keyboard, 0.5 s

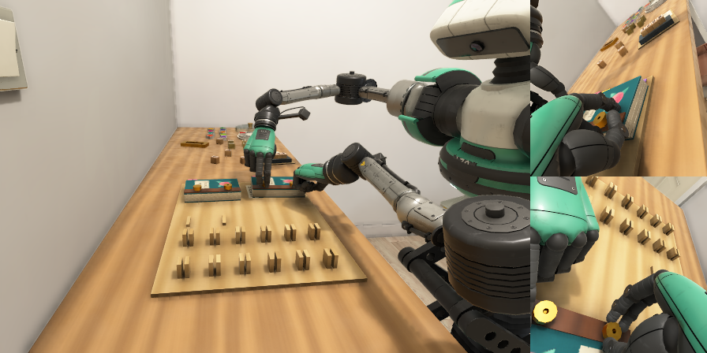R 9 277 787, -1 100 2, -16 1 -99, 13, tips 15 33 124, 23 62 125, 6 61 124, -10 41 58, -21 40 53. L 118 313 758, -20 93 30, 53 36 -77, 0, tips 33 -78 95, 29 -110 121, 5 -40 64, -10 -37 58, -22 -38 54. Base. Camera 330, 1 32 95, 100 -3 0

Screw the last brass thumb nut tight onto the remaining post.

R> k1 e47 x13 thumb 0 -1 -1 ring 0 1 -1 little 0 1 -1
